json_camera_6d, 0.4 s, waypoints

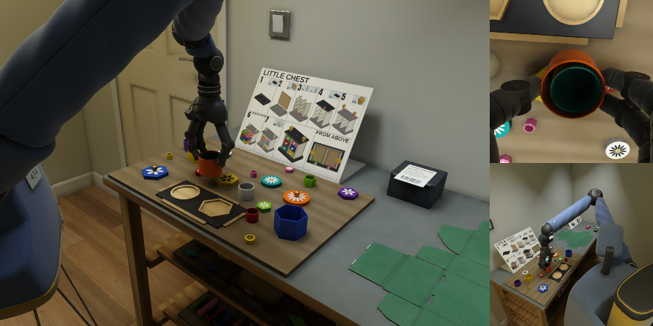R -96 -21 1092, -2 90 44, -76 -30 58, 59, tips 0 -41 176, 15 40 178, -15 40 178. Base. Camera 545, 2 -91 -42
{"arm": {"position": [-0.096, -0.021, 1.092], "rotation": [-0.655, 0.322, -0.683, -0.755, -0.302, 0.582], "gripper": 0.059, "thumb": [0.000, -0.041, 0.176], "index": [0.015, 0.040, 0.178], "middle": [-0.015, 0.040, 0.178]}, "base": [0.000, 0.000, 0.000]}

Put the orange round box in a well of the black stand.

{"arm": {"position": [-0.141, 0.003, 1.042], "rotation": [-0.655, 0.313, -0.688, -0.755, -0.318, 0.574], "gripper": 0.044, "thumb": [0.000, -0.032, 0.175], "index": [0.015, 0.032, 0.177], "middle": [-0.015, 0.032, 0.177]}, "base": [0.000, 0.000, 0.000]}
